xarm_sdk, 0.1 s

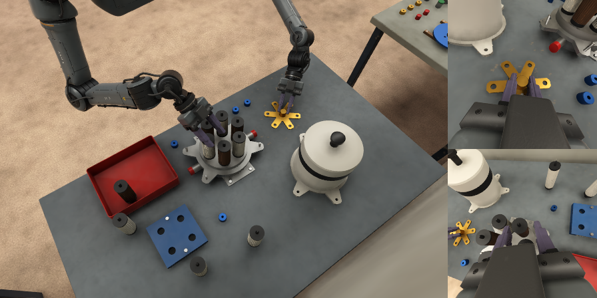R 528 -91 215, 69 20 -70, 28 -96 0, 50. L 516 266 30, 44 -69 -57, -84 -54 0, 25. Base. Camera 913 -360 994, -38 30 -88, 63 78 -1
right.set_servo_cartesian([528.4, -90.9, 215.3, 179.8, -45.7, 16.2])
right.set_gripper_position(449)
left.set_servo_cartesian([515.9, 266.4, 30.4, -179.7, -55.0, -57.6])
left.set_gripper_position(224)
base.move(0.0, 0.0, 0.0)

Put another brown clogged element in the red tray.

right.set_servo_cartesian([520.7, -80.4, 217.7, 180.1, -49.7, 24.5])
left.set_servo_cartesian([515.4, 266.0, 29.4, -180.0, -54.9, -57.3])
left.set_gripper_position(0)
base.move(0.1, 0.0, 0.0)
